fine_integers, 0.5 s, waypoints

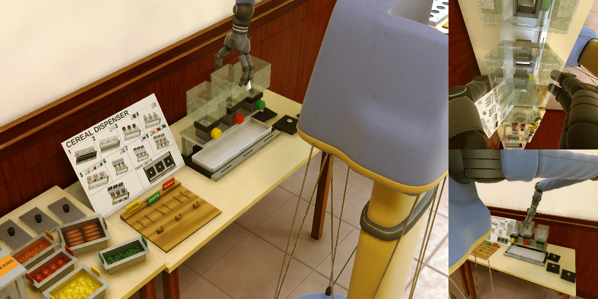R 697 -209 350, 0 26 -97, -100 1 0, 105, tips 0 -66 177, 15 62 178, -15 62 178. Base. Camera -559 1402 1522, 50 -62 -60, -78 -63 1
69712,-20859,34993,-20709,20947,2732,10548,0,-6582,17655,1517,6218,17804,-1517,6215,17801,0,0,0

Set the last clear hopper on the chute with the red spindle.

69914,-21020,33984,-20684,20941,2883,9097,0,-4899,17669,1517,4874,17790,-1517,4769,17780,1,1,0
